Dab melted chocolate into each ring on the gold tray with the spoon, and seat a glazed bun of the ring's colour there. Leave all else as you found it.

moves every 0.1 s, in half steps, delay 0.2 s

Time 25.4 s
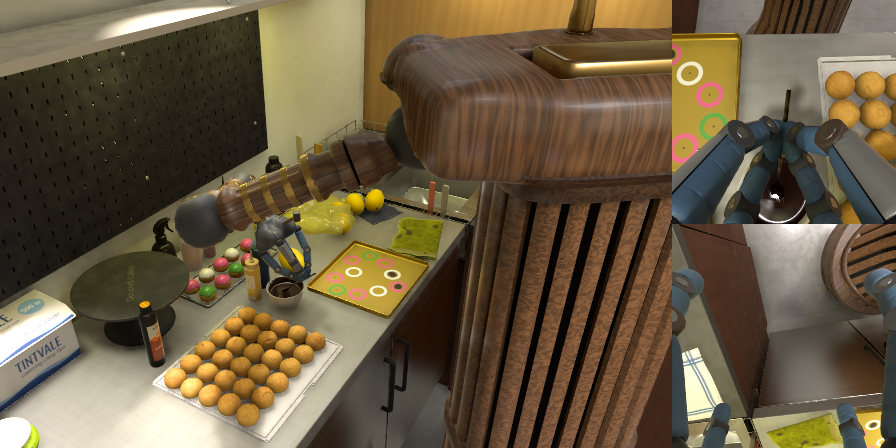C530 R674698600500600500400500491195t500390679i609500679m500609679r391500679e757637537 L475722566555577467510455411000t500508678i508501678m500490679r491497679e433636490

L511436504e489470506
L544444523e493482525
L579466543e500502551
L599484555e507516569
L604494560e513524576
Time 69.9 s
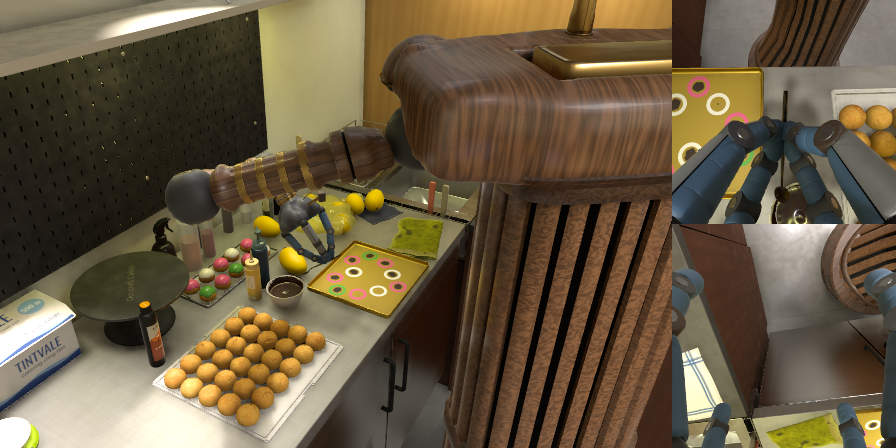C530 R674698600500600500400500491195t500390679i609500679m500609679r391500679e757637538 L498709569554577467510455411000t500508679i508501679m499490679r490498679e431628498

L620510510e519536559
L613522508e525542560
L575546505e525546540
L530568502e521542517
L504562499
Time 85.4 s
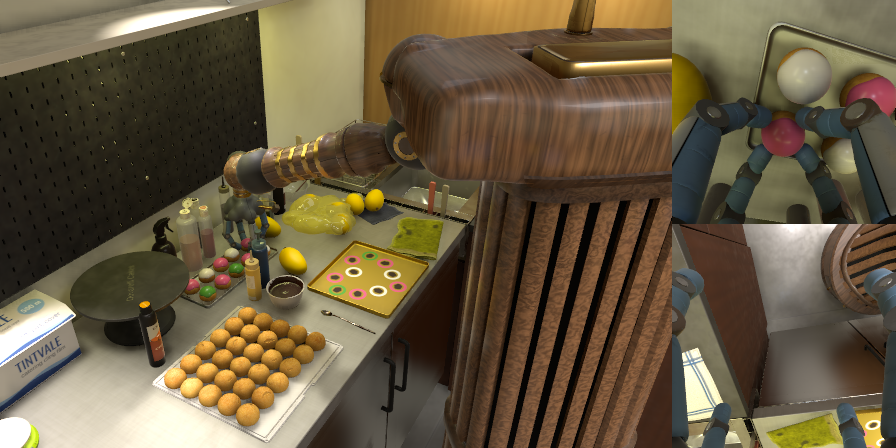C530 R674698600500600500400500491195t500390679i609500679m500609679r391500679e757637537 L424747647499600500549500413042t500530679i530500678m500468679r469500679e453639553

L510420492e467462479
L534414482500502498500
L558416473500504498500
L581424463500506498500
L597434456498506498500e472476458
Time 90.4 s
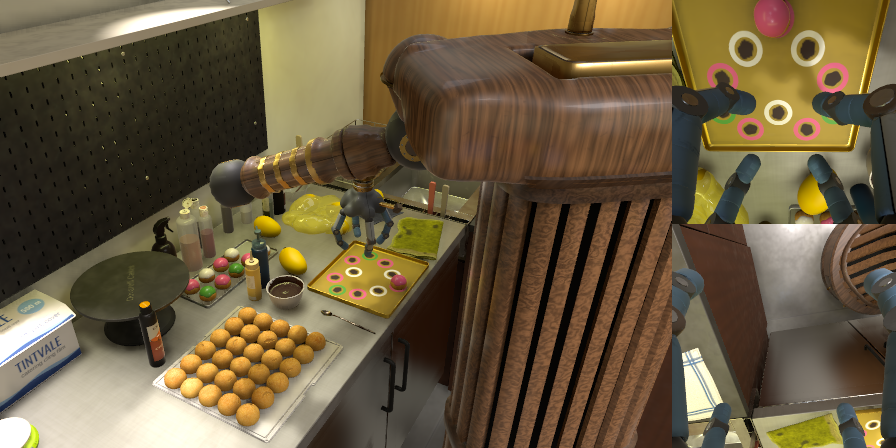C530 R674698600500600500400500491195t500390679i609500679m500609679r391500679e757637537 L512720608502600502524501403084t500552679i552500679m500448679r448500679e439634531

L382494550504500501500e485476483
L382504550e492486490
L382514548502500500500e496494497
L385526546504500501500e501500504
L389534547504500501500e507508514
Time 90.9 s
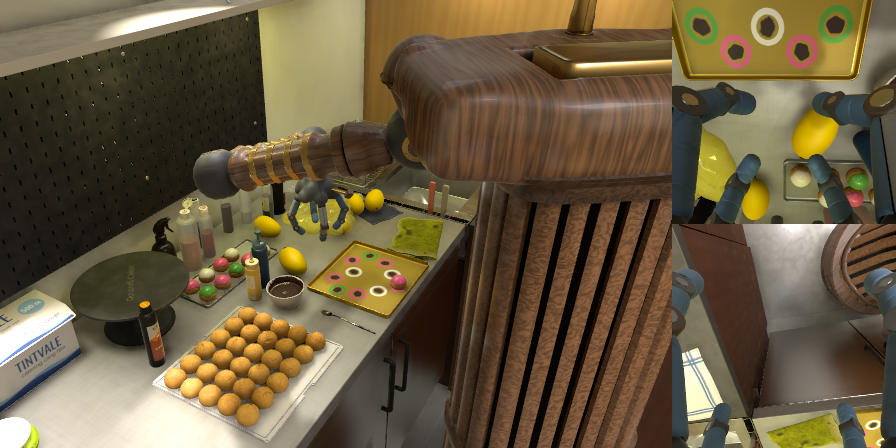C530 R674698600500600500400500491195t500390679i609500679m500609679r391500679e757637537 L478718622502600503524502403084t500552679i552500679m500448679r448500679e435628526

L391538545504500501500e512512523
L391542545504500501500e516514532
L400546541e521518537
L427556530504500501500e523526537
L456560518
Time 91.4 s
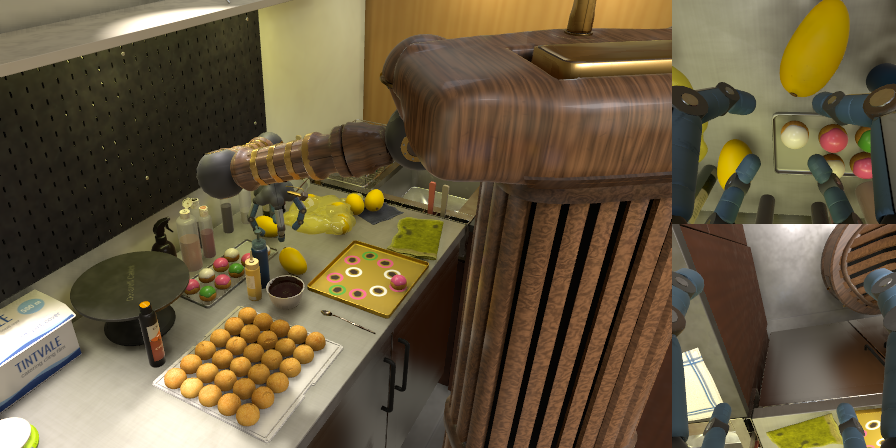C530 R674698600500600500400500491195t500390679i609500679m500609679r391500679e757637537 L447728636504600505524504403084t500552679i552500679m500448679r448500679e439631532

L480546508
L498530502
hold
hold
hold
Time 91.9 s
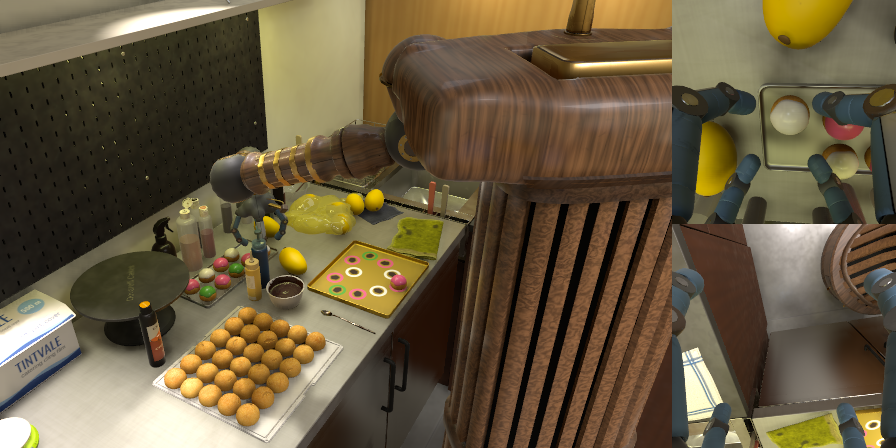C530 R674698600500600500400500491195t500390679i609500679m500609679r391500679e757637537 L437740639504600506524505403084t500552679i552500679m500448679r448500679e442636536

L502500498
L500502498t500496500i497500500m500503500r504500500
L501506494t500490500i491500500m500509500r510500500
L502512492t500488500i489500500m500511500r512500500
L500524492t500488500i489500500m500511500r512500500
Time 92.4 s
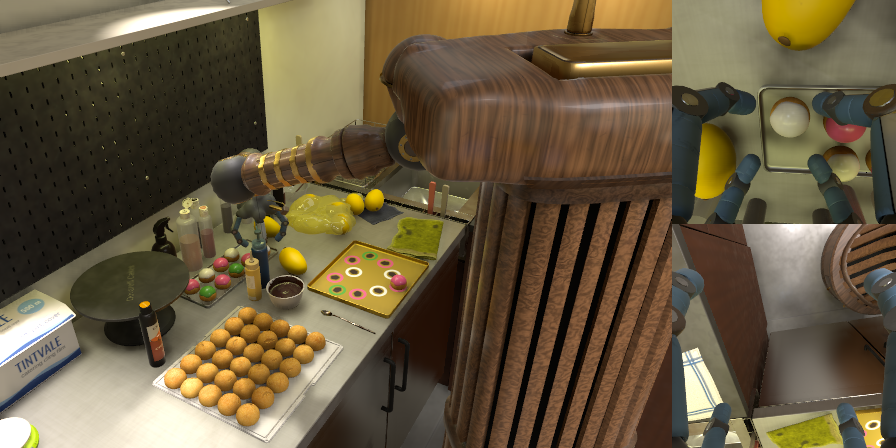C530 R674698600500600500400500491195t500390679i609500679m500609679r391500679e757637537 L438741639504600506524505403081t500549679i550500679m500450679r449500679e442637536

L499530494t500488500i489500500m500512500r512500500
L501524496t500488500i488500500m500512500r512500500
L500514498t500489500i488500500m500512500r513500500
Lt500495500i493500500m500507500r506500500
L501502496t500498499i499500499m500502499r503500499
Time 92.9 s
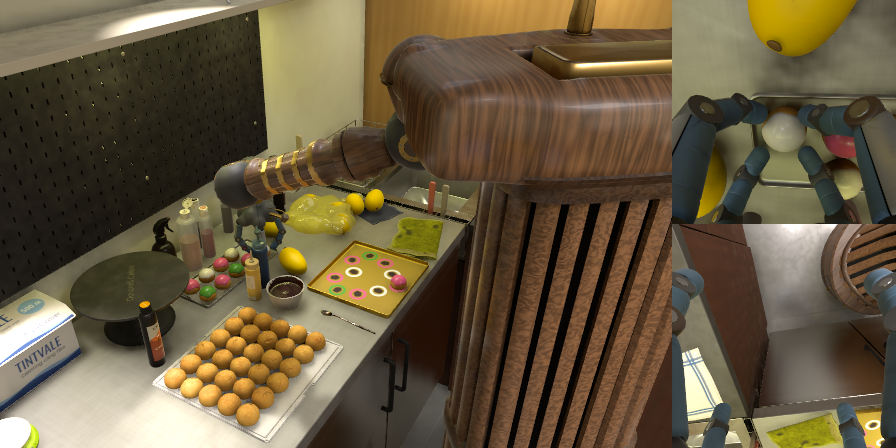C530 R674698600500600500400500491195t500390679i609500679m500609679r391500679e757637537 L438747638504600506524505403043t500530679i533500679m500467679r468500679e444640536

Lt500495497i494500497m500506497r505500497
Lt500494497i492500496m500508496r507500496
L500498498t500495498
L500486498i493500497m500507497e498488508
L502470498r505500498e491478502
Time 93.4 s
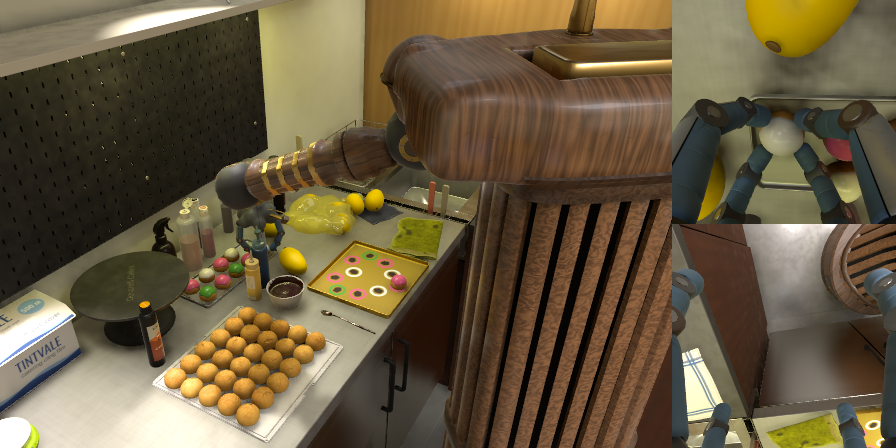C530 R674698600500600500400500491195t500390679i609500679m500609679r391500679e757637537 L438748638504600506524505403040t500528679i532500679m500469679r471500679e444640536

L505442497t500496498i495500498m501505498r504500498
L511420494500498500500
L535408487500492500500i494500498
L565408481500486500500m500506498e477462481
L587418475498482500500t500496498i493500497r505501498e481466482
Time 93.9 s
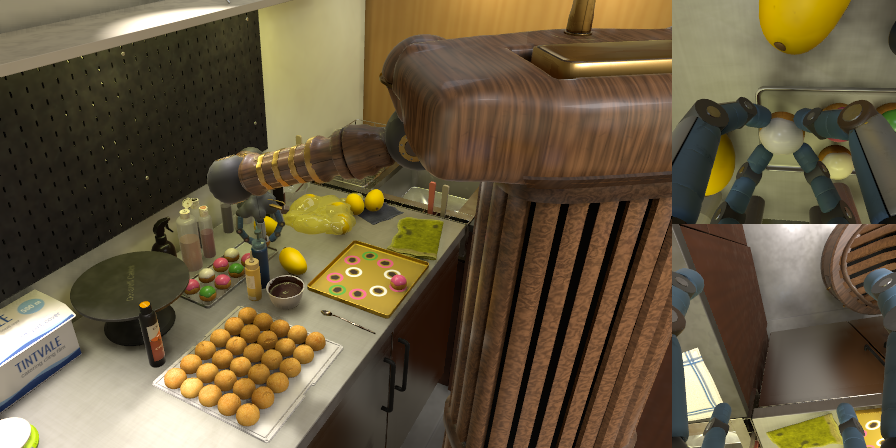C530 R674698600500600500400500491195t500390679i609500679m500609679r391500679e757637537 L440734638503600507525506403039t500528679i531500679m500469679r471500679e439632531

L602436470498480500500e488478487
L613462468498480498500m501506498e497496493
L619482467498480498500e504510501
L622498463498476498500e511524508
L622508463500472498500e516532513
